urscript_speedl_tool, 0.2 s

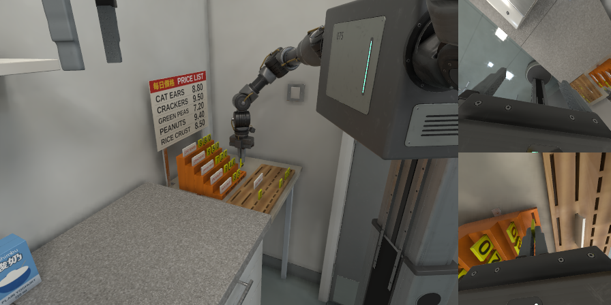R 51 538 1201, 0 100 -1, 89 0 -46, 5. L -170 13 360, 0 100 0, -3 0 100, 110. Base. Camera 1435, -1 38 92, 100 2 0

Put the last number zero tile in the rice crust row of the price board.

speedl(in_tool([0.004, -0.005, 0.095, 0.00, 0.00, 0.00]), a=5) # right
rq_move(255) # right
speedl(in_tool([0.000, 0.000, 0.000, 0.00, 0.00, 0.00]), a=5) # left
rq_move(0) # left
set_base([0.000, 0.000, 0.00])
